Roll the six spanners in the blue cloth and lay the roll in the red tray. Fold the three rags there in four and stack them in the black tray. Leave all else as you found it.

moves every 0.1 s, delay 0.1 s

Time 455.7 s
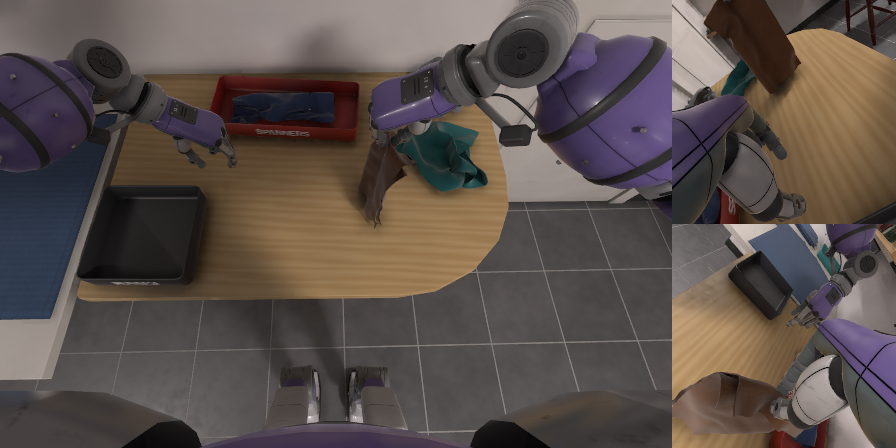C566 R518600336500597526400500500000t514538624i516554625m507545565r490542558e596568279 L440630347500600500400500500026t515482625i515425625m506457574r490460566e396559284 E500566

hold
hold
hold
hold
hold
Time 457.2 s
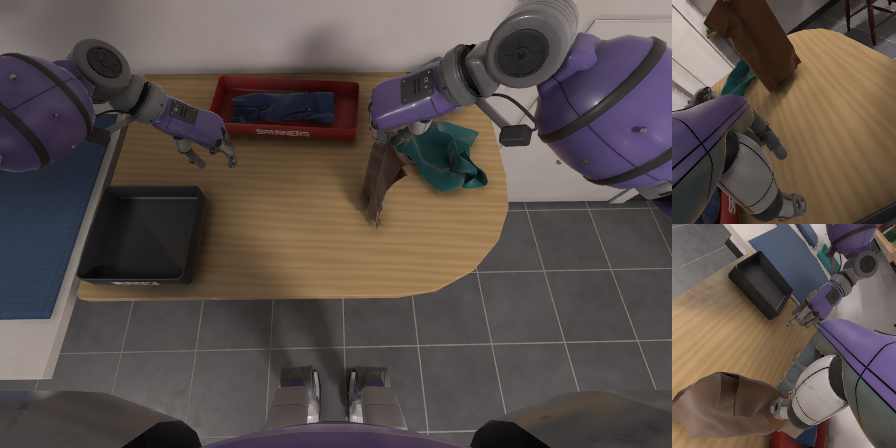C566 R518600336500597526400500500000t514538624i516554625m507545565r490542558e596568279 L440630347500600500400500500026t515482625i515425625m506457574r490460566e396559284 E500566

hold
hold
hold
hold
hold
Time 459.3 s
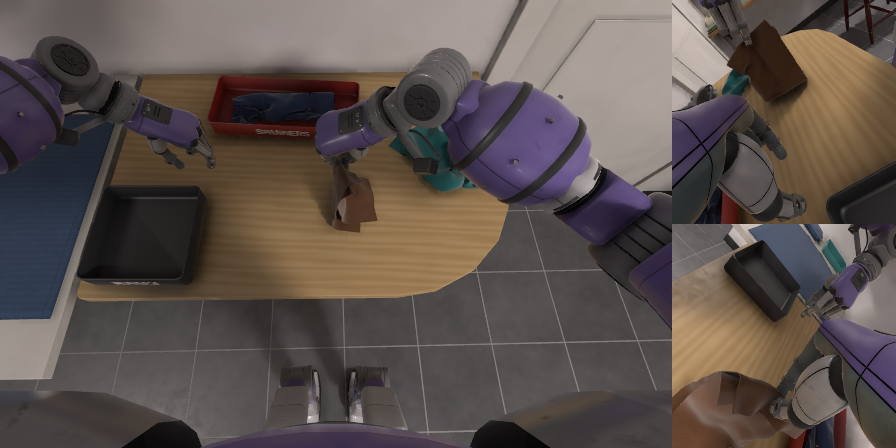C566 R497618338500597526400500500000t514538624i516554625m507545565r490542558e579578283 L430627345500600500400500499026t515482625i515425625m506457574r490460566e391557280 E500566

R482516500 L496499499
R482516500 L496499499
R481516500 L496499499
R481515500 L496500499
R481515500 L496499499
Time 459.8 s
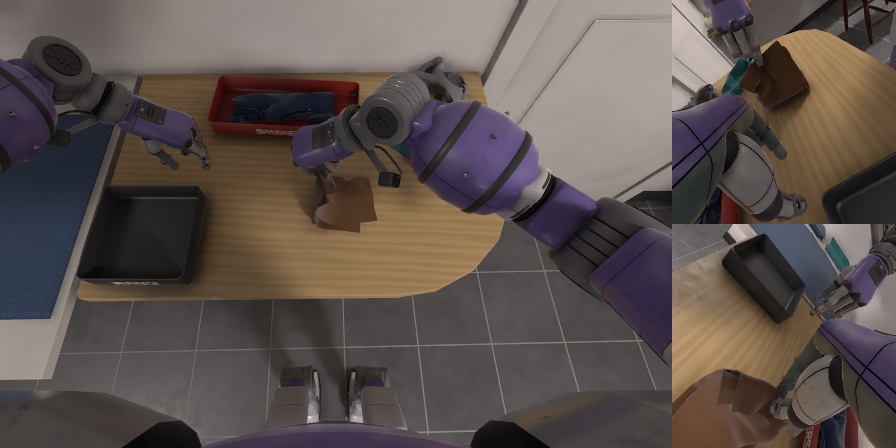C566 R488626338500597526400500500000t514538624i516554625m507545565r490542558e570582284 L428627344500600500400500499026t515482625i515425625m506457574r490460566e391557280 E500566

R480514501 L496499498
R480513500 L496499498
R479513500 L496500499
R480512500 L497499499
R484509500 L497499499
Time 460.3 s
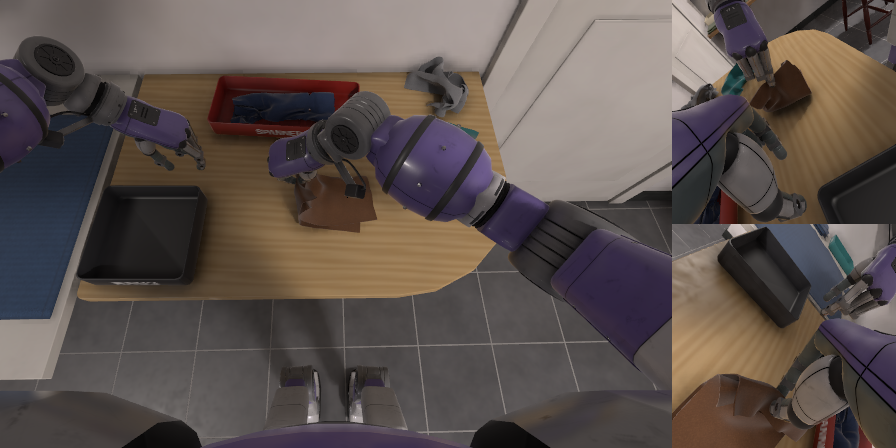C566 R477634339500597526400500500000t514538624i516554625m507545565r490542558e560585285 L426626343500600500400500499026t515482625i515425625m506457574r490460566e390556279 E500566

R488507500 L498499499
R494504500
R498501500
hold
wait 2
R497500500
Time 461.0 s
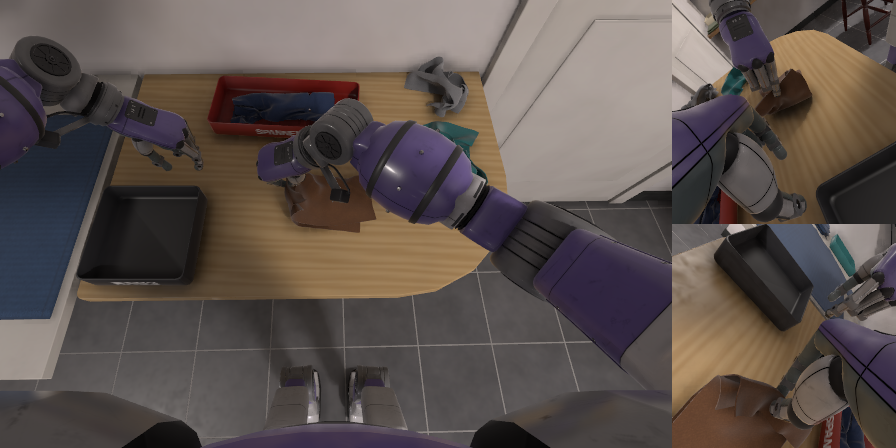C566 R474635339500596526400500500000t514538624i516554625m507545565r490542558e557585285 L426626343500600500400500499026t515482625i515425625m506457574r490460566e389556278 E500566

R494500500
R491499500
R488499499
R487500499
R486500499
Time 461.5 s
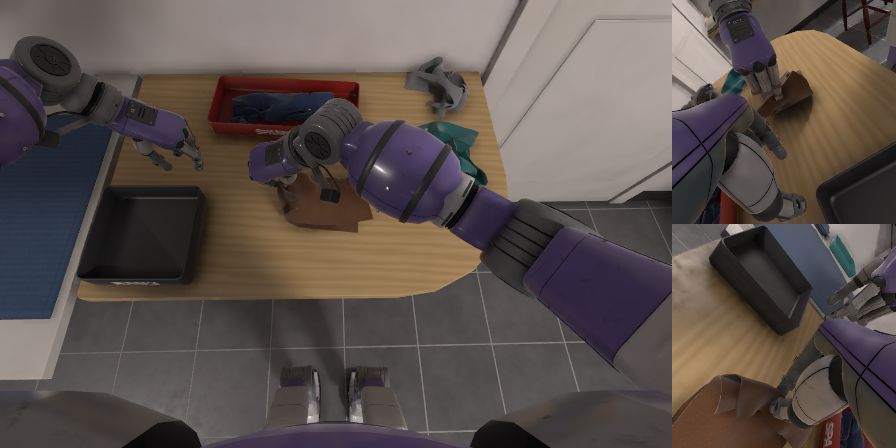C566 R469635339500597526400500500000t514538624i516554625m507545565r490542558e553585286 L426626343500600500400500499026t515482625i515425625m506457574r490460566e389556278 E500566

R486500499
R487500499
R490500500500499500500
R492500500
R495500500
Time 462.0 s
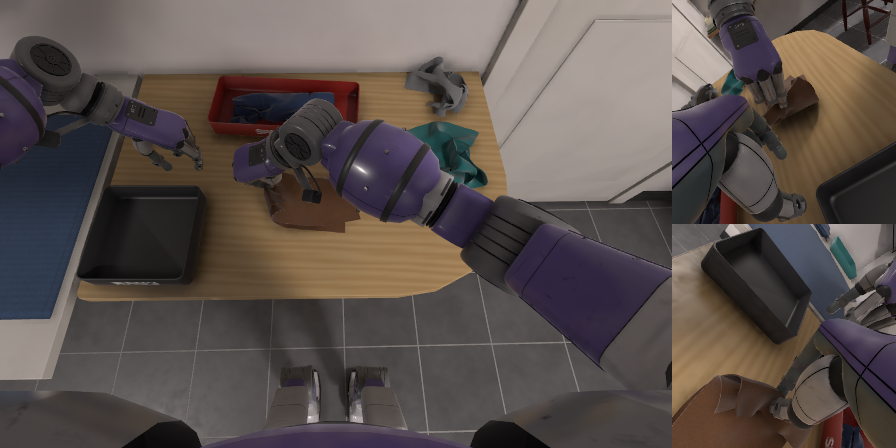C566 R462635338500597526400500500000t514538624i516554625m507545565r490542558e547585287 L426626343500600500400500499026t515482625i515425625m506457574r490460566e389556278 E500566

hold
hold
hold
R504496500 L498500500
R509491500 L496500499
R515486499501501500500 L495499499
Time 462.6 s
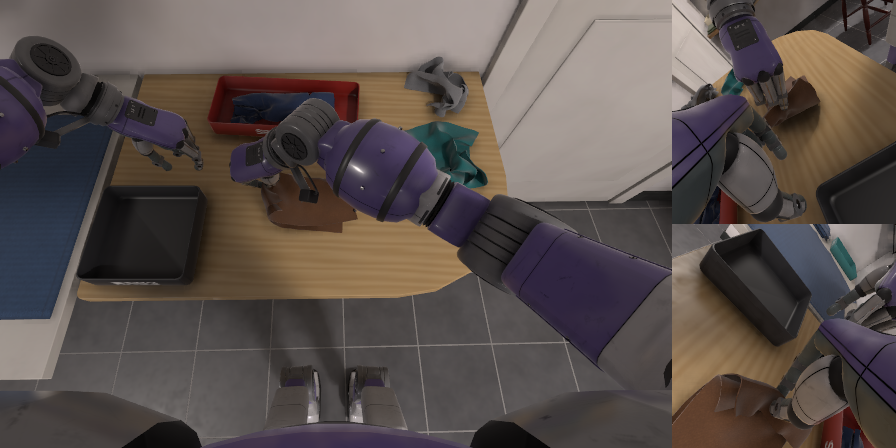C566 R463634338500596526400500500000t514538624i516554625m507545565r490542558e549585287 L425626343500600500400500499026t515482625i515425625m506457574r490460566e389556278 E500566

R518483499 L494498499
R520482499502500500500 L493498499
R520482499t501508498i501493498 L493499500
R520483499501500500500t501506498i501494498 L494499500
R520483499t501508498i501493498r500500499 L496498500
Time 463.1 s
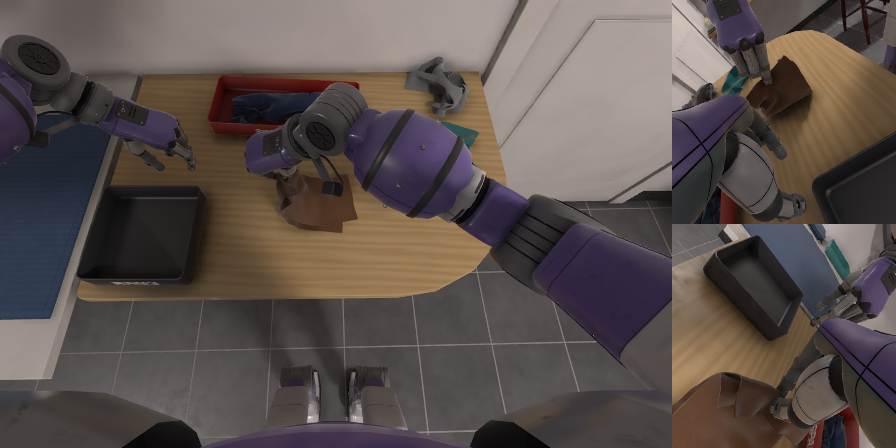C566 R473625338500596529400500500000t514538624i516554625m507545565r490542558e560584287 L422626343500600500400500499026t515482625i515425625m506457574r490460566e389555278 E500566

R521482499501500500500t501507498i501494498 L496498499
R521482499 L496499499
R521483499501500500500 L496500500
R520483499i501493498r500500501 L496499500
R521484499501500500500 L497499500
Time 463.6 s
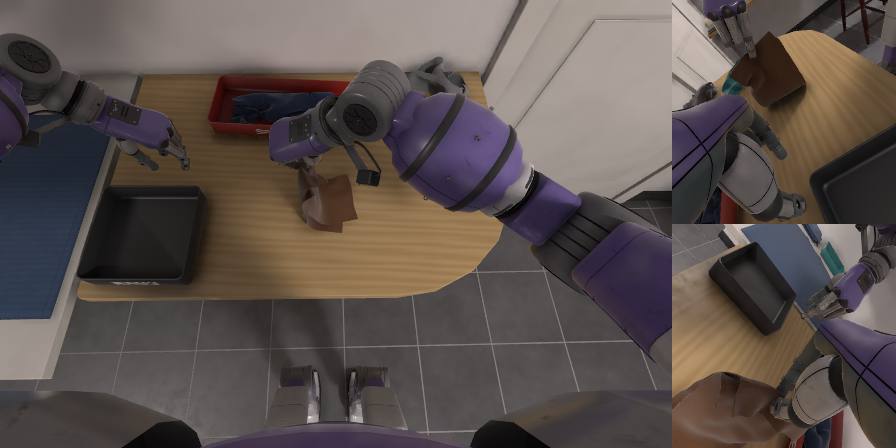C566 R484616337499595531400499500000t514538624i516554626m507545565r490542557e570581286 L420625343500600500400500499026t515482625i515425625m506457574r490460566e388555277 E500566

R522483499 L496499500
R522484499501500500500 L496499500
R521483499 L496498500
R522484499501500500500 L496499500
R522484498501500500500 L495499499
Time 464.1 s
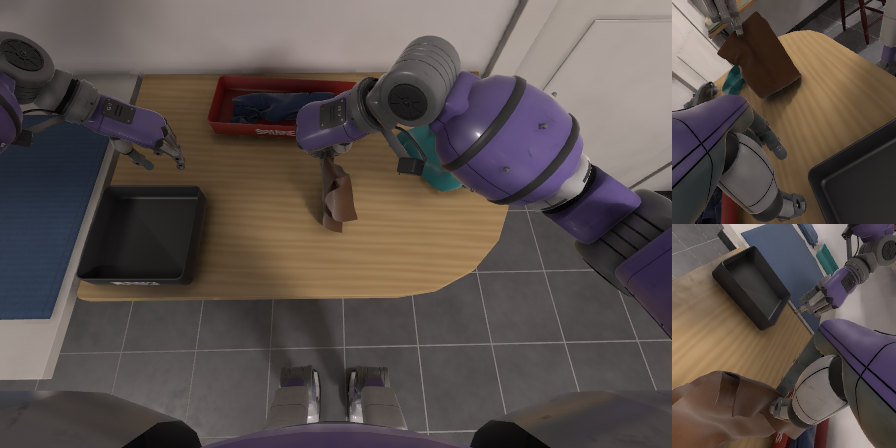C566 R495607337499595533400499500000t514538624i516554626m507545565r490542558e580577284 L418624342500600500400500499026t515482625i515425625m506457574r490460566e388554277 E500566

R522484498502500500500 L495499499
R521485499 L495499499
R517488499501500499500 L496499500
R513491499 L497499500
R507496500 L498500500
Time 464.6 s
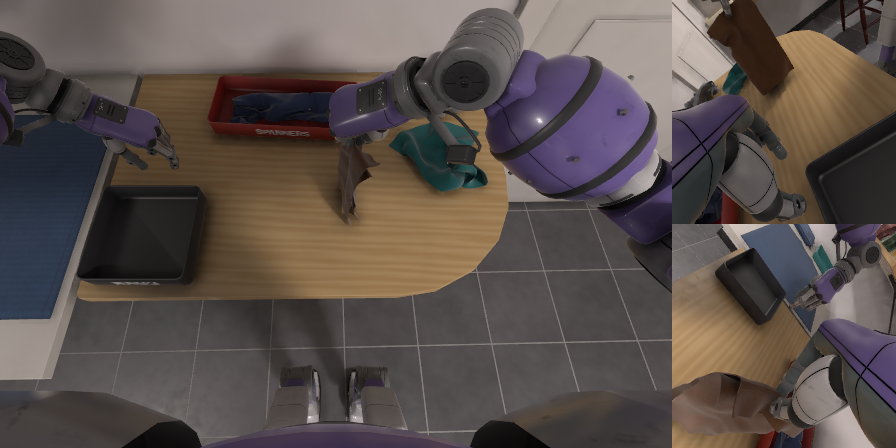C566 R506599336500594535400500500000t514538624i516554626m507545565r490542558e589572282 L415624342500600500400500499026t515482625i515425625m506457574r490460566e387554277 E500566

hold
R500500500
hold
hold
hold
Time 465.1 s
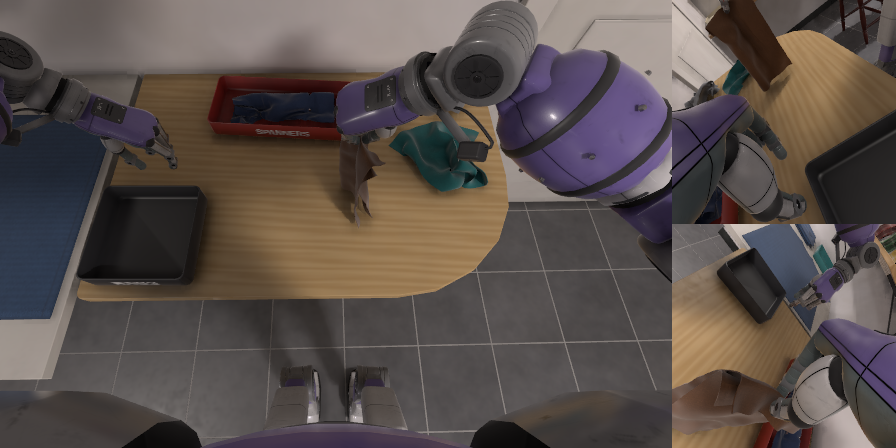C566 R507599336500594535400500500000t514538624i516554626m507545565r490542558e589572281 L415624342500600500400500499026t515482625i515425625m506457574r490460566e387554277 E500566

hold
hold
R499504500
R497509500
R494514500
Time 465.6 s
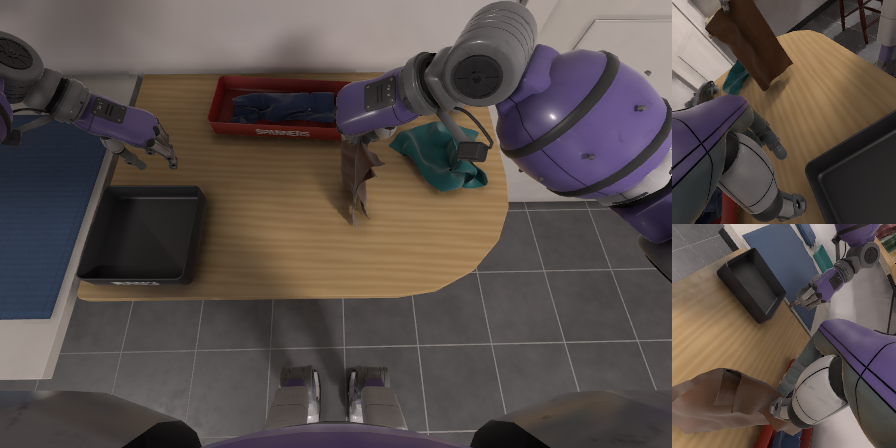C566 R506600336500594535400500500000t514538624i516554626m507545565r490542558e589573281 L415624342500600500400500499026t515482625i515425625m506457574r490460566e387554277 E500566

R491516500501501500500
R488516500
R487514500
R485512501
R482511501
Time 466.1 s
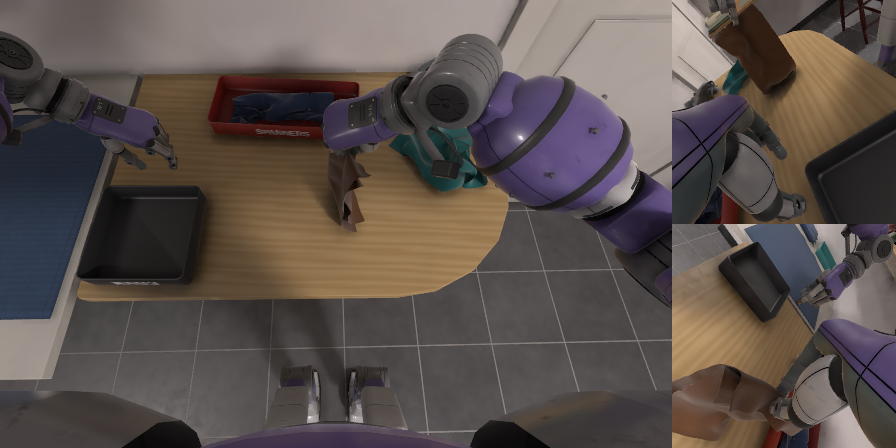C566 R501607336500593536400500501000t514538624i516554626m507545565r490542558e584577281 L415624342500600500400500499026t515482625i515425625m506457574r490460566e387554277 E500566

R480507501
R480505500
R480503500
R480502500
R480501501
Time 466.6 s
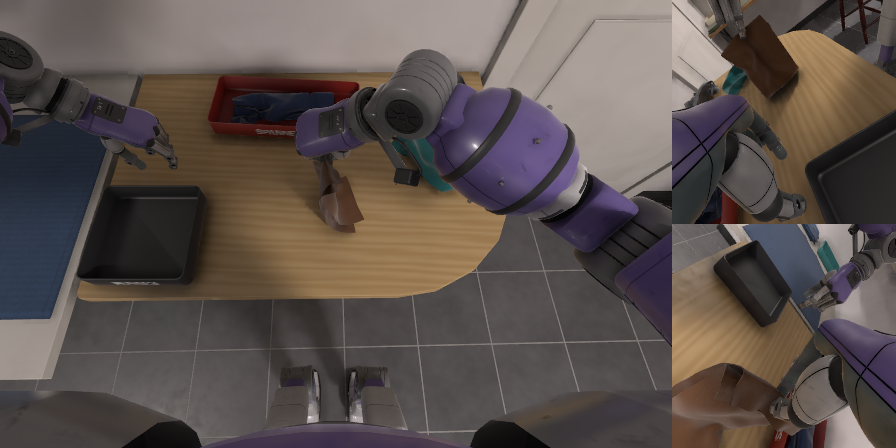C566 R491611336500593536400500501000t514538624i516554626m507545565r490542558e575580284 L415624342500600500400500499026t515482625i515425625m506457574r490460566e387554277 E500566

R479502501
R480503501
R482504500
R483507500
R484509500
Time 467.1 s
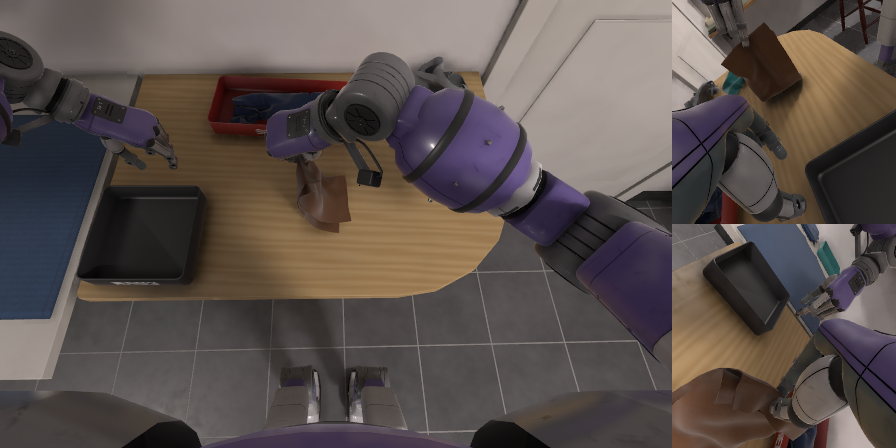C566 R480612337500593536400500501000t514538624i516554626m507545565r490542558e566582286 L415624342500600500400500499026t515482625i515425625m506457574r490460566e387554277 E500566

R484512500
R485514500
R485516500
R485515500
R485515500
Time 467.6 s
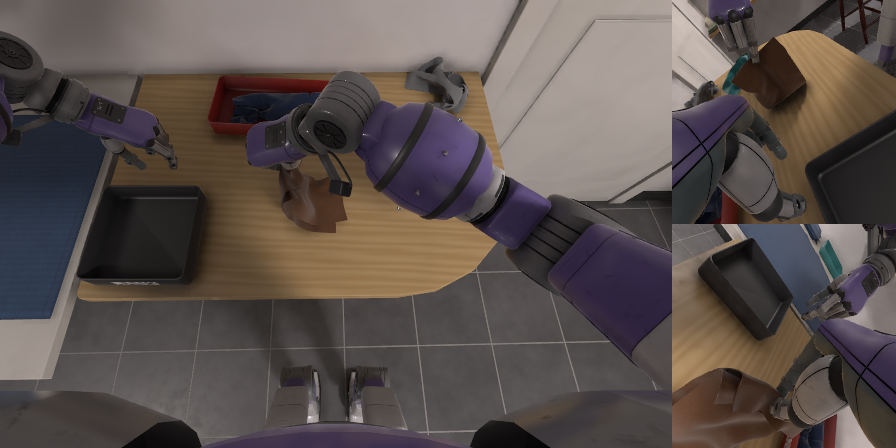C566 R471620337501593536400500501000t514538624i516554626m507545565r490542558e559584286 L415624342500600500400500499026t515482625i515425625m506457574r490460566e387554277 E500566

R485514500
R486514500
R485514500
R486514500
R485514500
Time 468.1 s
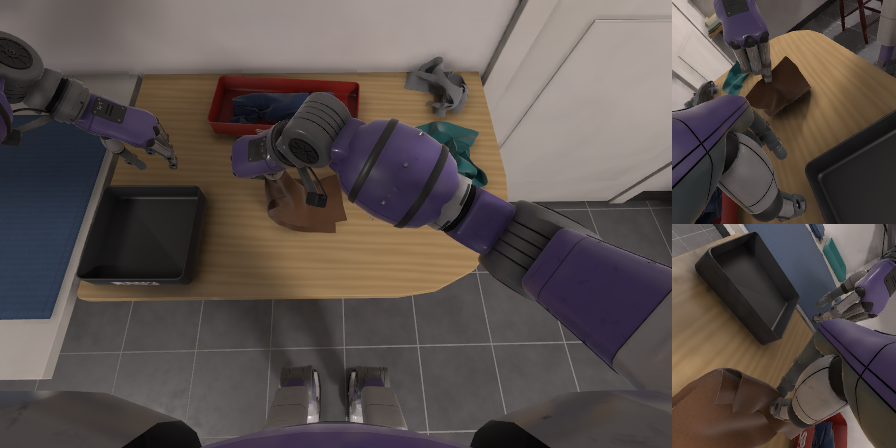C566 R463628337500593536400500501000t514538624i516554626m507545565r490542558e551586286 L415624342500600500400500499026t515482625i515425625m506457574r490460566e387554277 E500566

R486514500
R487513500
R489511499
R492509499
R496505500
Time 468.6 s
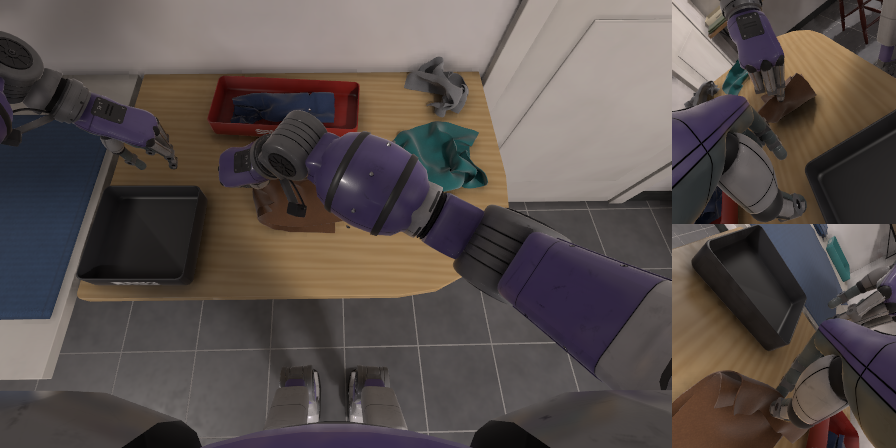C566 R457634337500593536400500501000t514538624i516554626m507545565r490542558e545587285 L415624342500600500400500499026t515482625i515425625m506457574r490460566e387554277 E500566

hold
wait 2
R500500500
R502500500
R505500500
R510500500499500500500
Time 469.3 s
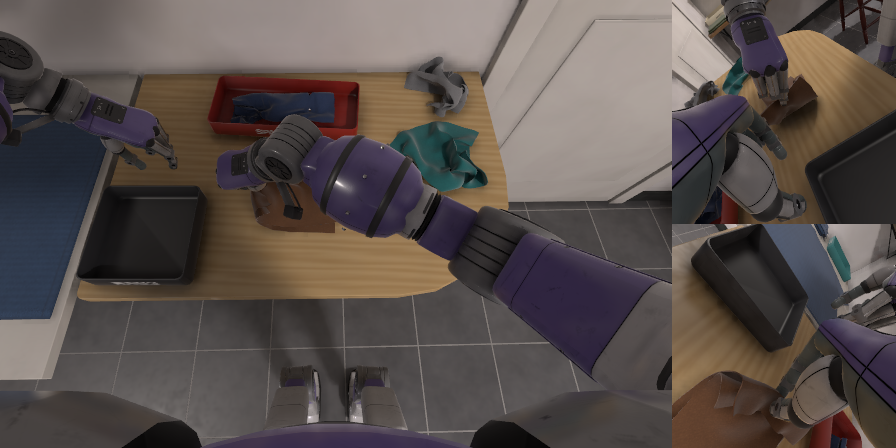C566 R457635337500593536400500501000t514538624i516554626m507545565r490542558e545587285 L415624342500600500400500499026t515482625i515425625m506457574r490460566e387554277 E500566

R514501500
R516501499499499501500
R517501499499499500500
R517501500
R517503500498500500500
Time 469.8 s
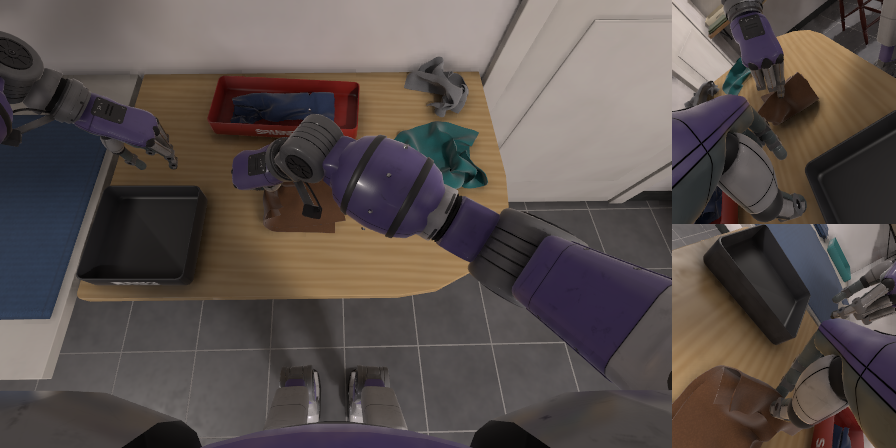C566 R465635337500594535400500500000t514538624i516554626m507545565r490542558e553587284 L415624342500600500400500499026t515482625i515425625m506457574r490460566e387554277 E500566

R517504500
R517504500498500500500
R517505500
R516506501498500500500
R516507501498500500500
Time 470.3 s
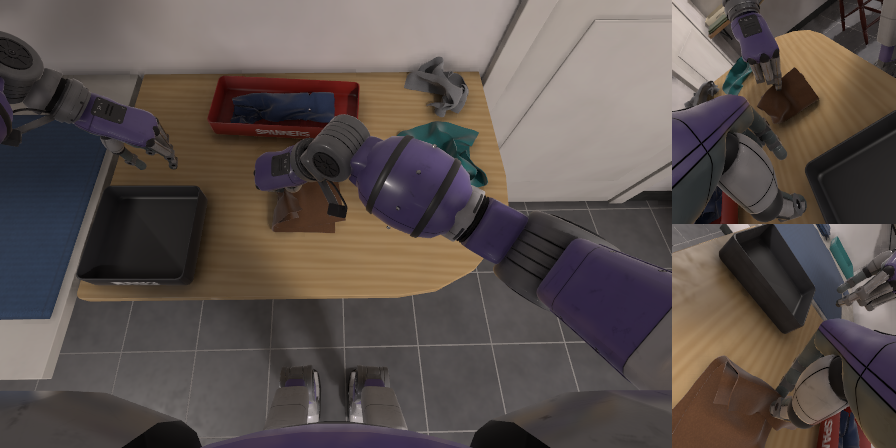C566 R474637336500595532400500500000t514538624i516554626m507545565r490542558e560587283 L415624342500600500400500499026t515482625i515425625m506457574r490460566e387554277 E500566

R517507501498500500500
R516508500497500500500
R516509500497500500500
R513511501497500500500
R507513501497500500500
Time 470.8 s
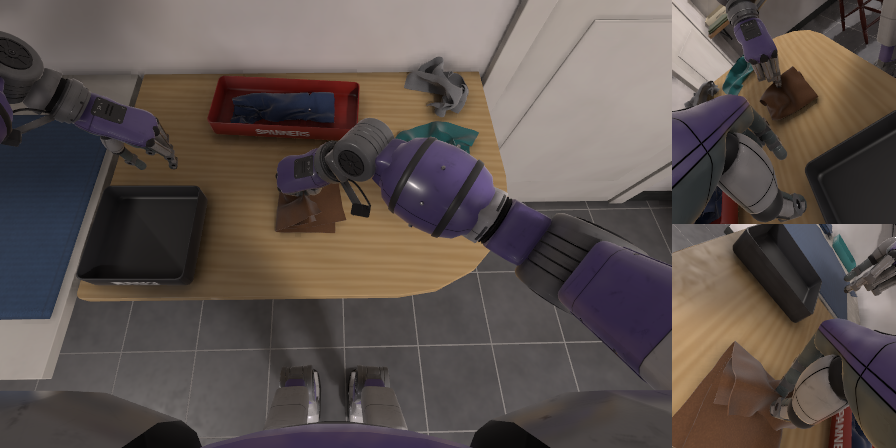C566 R482642337499596528400499500000t514538624i516554626m507545565r490542558e565586282 L415624342500600500400500499026t515482625i515425625m506457574r490460566e387554277 E500566

R502513500497500500500
R499511500
R499508500
hold
hold
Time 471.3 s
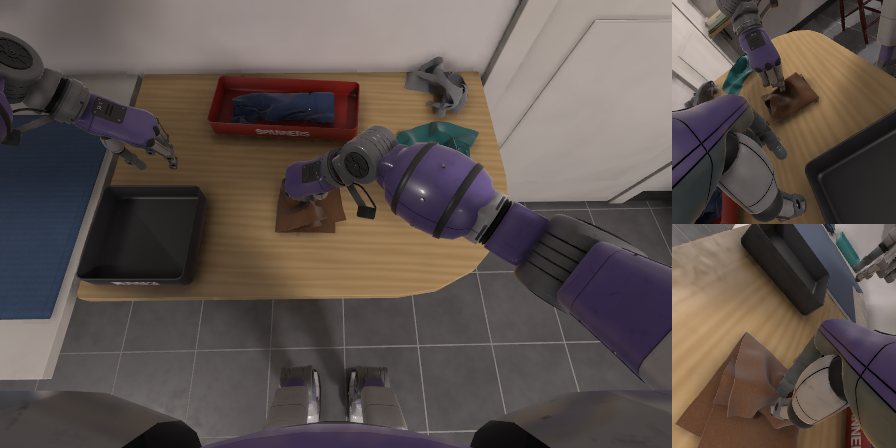C566 R483647337499597524400499500000t514538624i516554626m507545565r490542558e563586282 L415624342500600500400500499026t515482625i515425625m506457574r490460566e387554277 E500566

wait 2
R502500500t502504499i501496499m500500501r500500501
R503500500t501494500i499507500m500499505r500499504
R504500500t501485500i499517500m499499508r500499506
R504500500t500482500i498520500m499499507r500499506
R504499500i499514500r500499504
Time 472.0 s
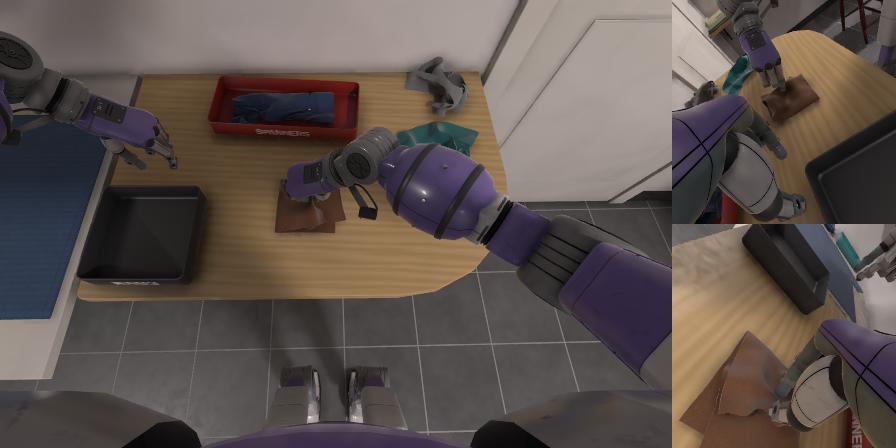C566 R485647337499597524400499500016t515525624i515568626m506543573r490541564e565586281 L415624342500600500400500499026t515482625i515425625m506457574r490460566e387554277 E500566

R504499500t500494500
R504500500
R504500500
R504500500
R504500500
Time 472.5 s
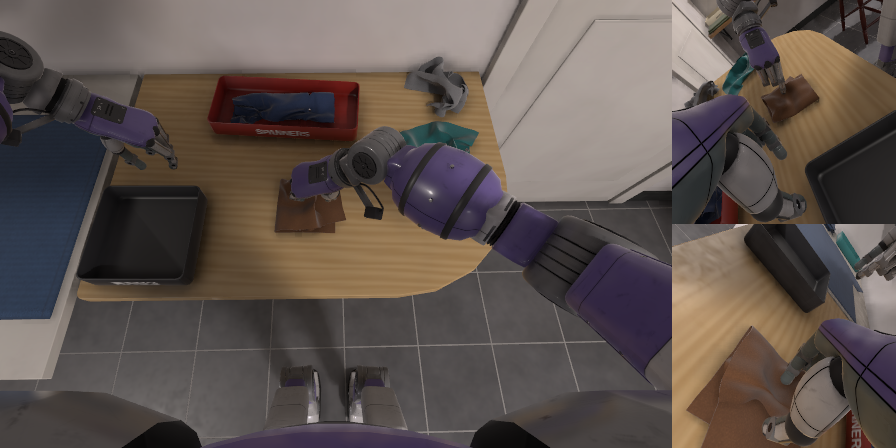C566 R487647337499597525400499500024t515519624i515574626m506543574r490540566e566586281 L415624342500600500400500499026t515482625i515425625m506457574r490460566e387554277 E500566

R504500500
R504499500
hold
R501500500
hold
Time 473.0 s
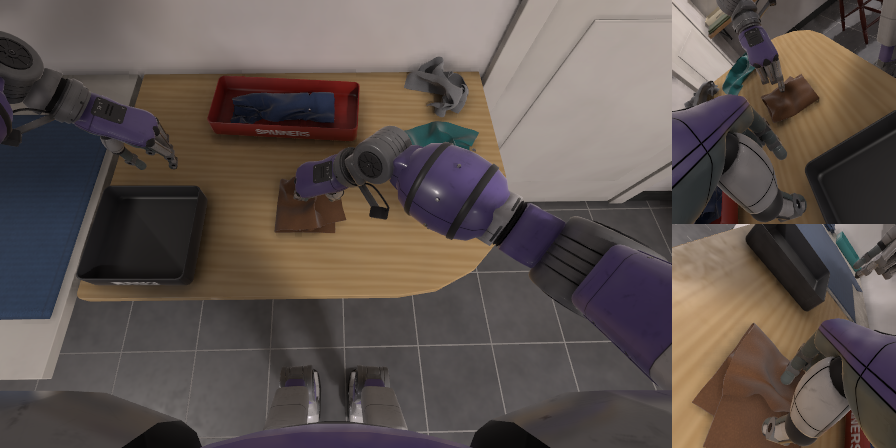C566 R488647337499597524400499500025t515519624i515574626m506543574r490540566e567586281 L415624342500600500400500499026t515482625i515425625m506457574r490460566e387554277 E500566

hold
R500496500499500499500 L508502500
R502490500 L516504500500500499500
R505485499498500500500 L525506499
R508482499497501500500 L530508499e504503504
R512481500496503500500 L529508499500501500500
